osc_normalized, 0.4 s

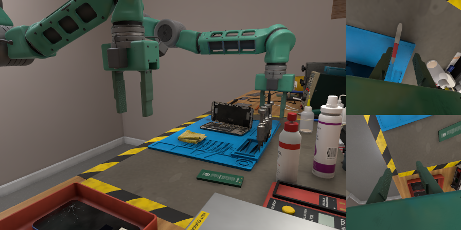R 375 -169 124, -1 0 -100, 100 0 -1, 61. L 567 291 32, -1 0 -100, 100 1 -1, 50. Camera 701 -514 228, -54 81 -23, 84 54 -4

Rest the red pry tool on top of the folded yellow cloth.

[0.000, 0.000, 0.000, 0.000, 0.000, 0.000, -0.17, -0.108, 0.200, -0.062, 0.000, -0.024, -0.001, 0.50]
